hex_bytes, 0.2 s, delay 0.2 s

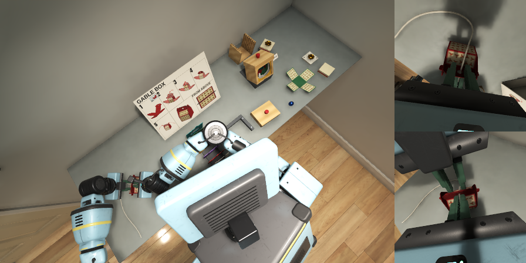R -348 906 15, -71 71 1, 1 -1 100, 2. L -384 906 11, 26 97 3, -1 -3 100, 20. Base. Camera 1807, -5 95 29, 100 6 0

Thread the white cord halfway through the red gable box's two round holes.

77480277880B7E5809FF78628026C5800800800B4E800800800
